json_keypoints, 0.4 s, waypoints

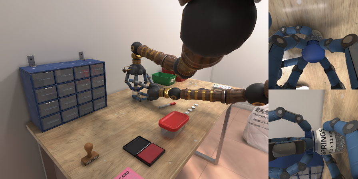R 844 330 69, 55 83 -11, -63 33 -70, 173, tips 0 -141 158, 48 -5 181, -5 51 183, -140 0 160. L 848 338 87, 1 1 -100, 10 99 1, 46, tips 0 32 177, 32 0 177, -1 -33 177, -33 1 177. Camera -226 409 457, 94 -5 -34, -5 -100 1
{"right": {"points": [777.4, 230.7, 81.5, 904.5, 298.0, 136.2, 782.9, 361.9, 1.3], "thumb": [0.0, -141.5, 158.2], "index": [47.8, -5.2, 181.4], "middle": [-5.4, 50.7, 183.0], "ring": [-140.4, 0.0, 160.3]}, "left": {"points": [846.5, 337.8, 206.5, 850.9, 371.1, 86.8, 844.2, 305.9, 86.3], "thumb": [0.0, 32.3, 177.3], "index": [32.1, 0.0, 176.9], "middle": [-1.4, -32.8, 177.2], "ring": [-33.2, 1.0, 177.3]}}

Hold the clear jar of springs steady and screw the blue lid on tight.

{"right": {"points": [778.3, 231.4, 81.0, 899.5, 303.0, 130.7, 786.7, 360.4, 6.5], "thumb": [0.0, -141.4, 158.3], "index": [38.7, 1.7, 180.0], "middle": [2.4, 39.6, 180.0], "ring": [-140.3, 0.0, 160.0]}, "left": {"points": [847.4, 336.3, 202.3, 850.9, 361.5, 82.4, 843.2, 311.8, 82.3], "thumb": [-1.0, -1.9, 155.3], "index": [-12.9, 2.3, 145.0], "middle": [6.3, 15.9, 142.3], "ring": [13.8, -1.8, 146.3]}}
